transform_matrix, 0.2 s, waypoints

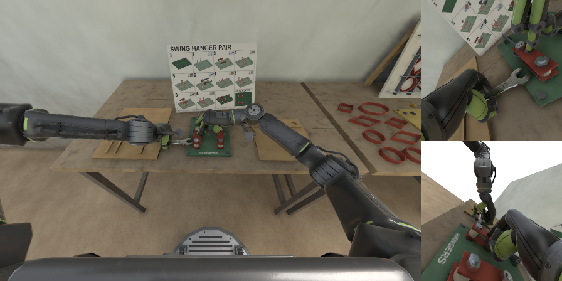R 491 45 43, 2 62 -79, 1 79 62, 0, tips 21 44 80, 17 51 125, 6 44 75, -10 40 66, -22 38 60. L 476 177 -3, 6 1 -100, -100 1 -6, 5, tips 18 -32 105, 19 -59 106, 7 -44 72, -10 -40 65, -21 -39 58. Base. Head 0 50. Camera 97 0 463, 64 0 -76, 0 -100 0
right matrix: -1.000 0.006 0.020 0.491 0.017 0.787 0.617 0.045 -0.012 0.617 -0.787 0.043; gripper: 0.000; thumb: 0.021 0.044 0.080; index: 0.017 0.051 0.125; middle: 0.006 0.044 0.075; ring: -0.010 0.040 0.066; little: -0.022 0.038 0.060
left matrix: -0.007 -0.998 0.056 0.476 -1.000 0.007 0.006 0.177 -0.006 -0.056 -0.998 -0.003; gripper: 0.005; thumb: 0.018 -0.032 0.105; index: 0.019 -0.059 0.106; middle: 0.007 -0.044 0.072; ring: -0.010 -0.040 0.065; little: -0.021 -0.039 0.058
base: 0.000 0.000 0.000
head: -0.001 0.871

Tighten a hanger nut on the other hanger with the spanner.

right matrix: -1.000 0.008 0.017 0.491 0.016 0.795 0.606 0.046 -0.009 0.606 -0.795 0.033; index: 0.016 0.051 0.124; middle: 0.006 0.043 0.075
left matrix: -0.007 -0.998 0.056 0.477 -1.000 0.007 0.005 0.177 -0.006 -0.056 -0.998 -0.003; gripper: 0.001; thumb: 0.020 -0.052 0.095; index: 0.023 -0.040 0.094; middle: 0.007 -0.044 0.069; ring: -0.010 -0.040 0.062; little: -0.020 -0.039 0.055
